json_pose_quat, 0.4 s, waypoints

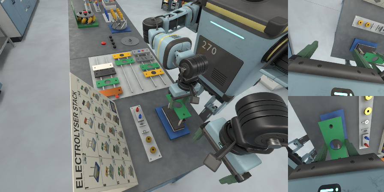R 384 105 145, 0 1 -100, 99 -15 0, 55. L 474 336 226, 0 0 -100, -13 -99 0, 110. Base. Camera 713 333 619, -35 -54 -76, -88 48 6
{"right": {"position": [0.384, 0.105, 0.145], "rotation": [0.004, -0.758, -0.652, -0.004], "gripper": 0.055}, "left": {"position": [0.474, 0.336, 0.226], "rotation": [0.001, -0.998, 0.066, 0.000], "gripper": 0.110}, "base": [0.000, 0.000, 0.000]}

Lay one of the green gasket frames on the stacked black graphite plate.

{"right": {"position": [0.384, 0.105, 0.139], "rotation": [0.001, -0.755, -0.655, -0.002], "gripper": 0.052}, "left": {"position": [0.474, 0.336, 0.227]}}
